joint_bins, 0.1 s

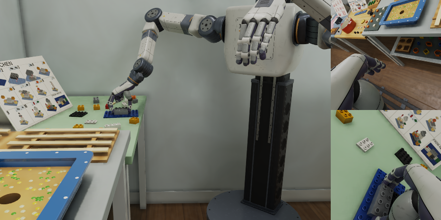R joints 21 101 -64 122 22 -50 111, 368 -522 789, 4 -1 -100, 71 -70 3, 57, tips 15 9 124, 24 81 125, 6 82 125, -10 43 56, -22 42 51. L joints 75 38 -45 104 54 -104 45, 592 200 1085, 0 0 -100, -100 0 0, 96, tips 15 12 123, 21 -106 124, 4 -106 125, -13 -107 122, -28 -104 102. Torso joints 647. Base. Camera 1261 486 1150, -74 -61 -26, -63 77 -1

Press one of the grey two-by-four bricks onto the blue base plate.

128 126 127 126 126 128 129 113 128 128 128 128 128 128 128 128 128 128 128 128 128 128 128 128 128 128 128 128 128 128 255 128 128 128 128 128 128 128 128 128 128 128 128 128 128 128 128 128 128 128
